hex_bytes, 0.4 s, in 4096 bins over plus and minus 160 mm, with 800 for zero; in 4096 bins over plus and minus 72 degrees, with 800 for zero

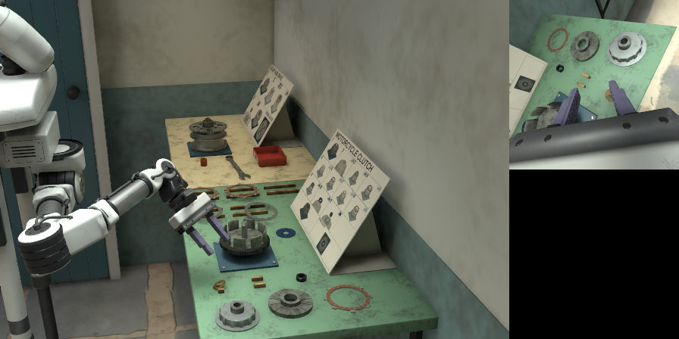R -100 725 1294, 63 72 -30, -63 24 -74, 49. Base. Camera 848, 0 38 93, 100 1 0

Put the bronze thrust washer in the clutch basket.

6C18BD9D77D48248298DD800800800
